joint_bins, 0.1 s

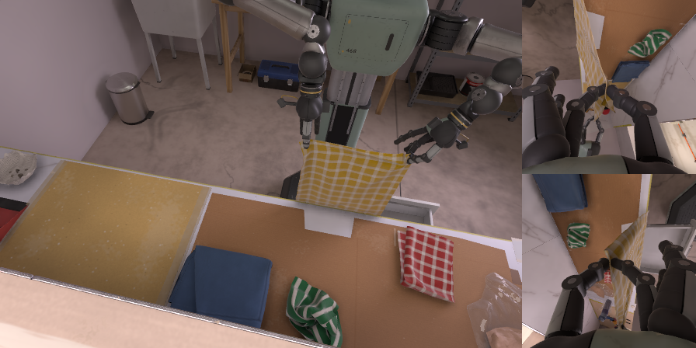R joints 129 40 -113 122 -68 7 -8, 532 -151 1249, 35 9 -93, -94 3 -35, 0, tips 0 -7 146, 23 77 145, 0 10 148, -23 86 142. L joints 99 64 -85 123 -62 9 -20, 523 162 1240, 30 -51 -80, 95 17 25, 0, tips 0 4 143, 23 -77 145, 0 -7 148, -23 -78 145. Torso joints 893. Base. Camera 1230 -143 1979, -59 -13 -79, -22 98 1

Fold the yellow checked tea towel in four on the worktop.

124 125 127 119 129 128 122 0 128 128 128 128 128 128 128 128 128 128 128 128 126 123 126 118 128 129 122 0 128 128 128 128 128 128 128 128 128 128 128 128 128 128 128 128
